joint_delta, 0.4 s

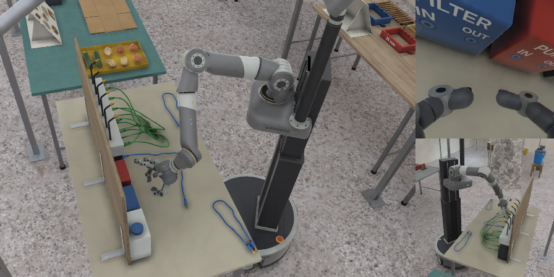R joints -13 74 43 106 69 -67 22, 540 401 893, 59 11 -80, 60 -72 35, 26, tips 0 -26 158, 30 125 157, 0 24 160, -30 124 157. Torso joints 944. Base. Camera 231 1498 2454, 5 -68 -73, -98 -17 9

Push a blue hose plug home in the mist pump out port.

R572461509593382629374501t500500500i500500500m500500500r500500501 T499 B500500500
